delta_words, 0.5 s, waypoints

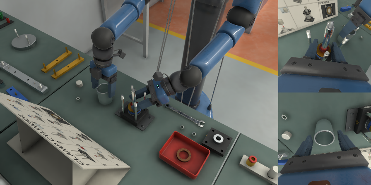R -149 683 639, -10 99 -14, 81 0 -59, 76. L -23 666 555, -88 45 -14, -15 0 99, 42. Base. Camera 1599, -1 74 67, 100 1 0

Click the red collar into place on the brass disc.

R right 0 tipaway 0 close 30 L right 0 close 42 B500500500
